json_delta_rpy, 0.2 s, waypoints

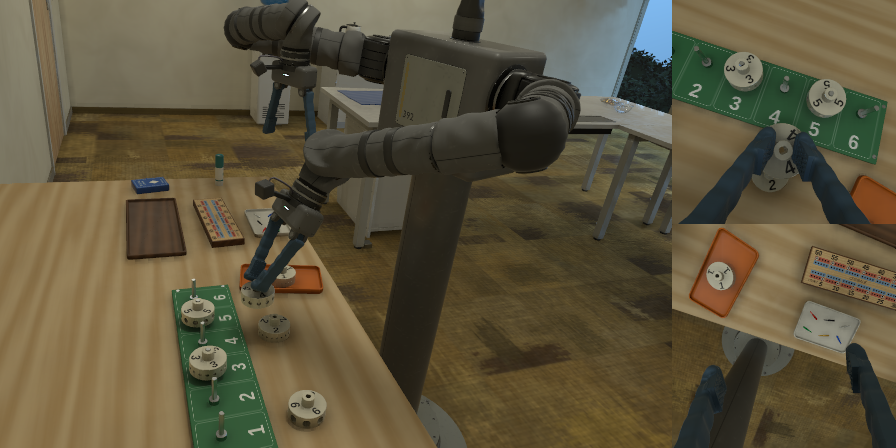R 347 -176 280, 0 0 -100, 20 -98 0, 124. L 582 105 125, 49 -6 -87, -14 -99 -1, 18. Camera 996 793 637, -58 -69 -44, -79 60 11

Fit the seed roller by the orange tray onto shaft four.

{"right": {"position": {"x": 0.1, "y": -0.2, "z": -0.1}, "rotation": {"roll": -0.1, "pitch": 0.0, "yaw": 0.0}}, "left": {"position": {"x": 38.4, "y": -3.0, "z": 0.9}, "rotation": {"roll": -0.7, "pitch": -0.2, "yaw": -25.7}, "grip": 0.00}}
